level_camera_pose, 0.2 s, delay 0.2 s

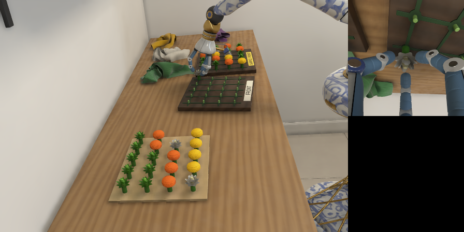R 44 597 1593, -34 94 2, -49 -16 -86, 37, tips 0 -27 146, 22 12 146, -23 13 146. Base. Camera 663, -5 45 89, 99 11 0
R511649648466594502451484414037t500500500i500500500m500500500 B500500500

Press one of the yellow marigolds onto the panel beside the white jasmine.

R511648648466594502451484414041t500499500i502502500m499502500
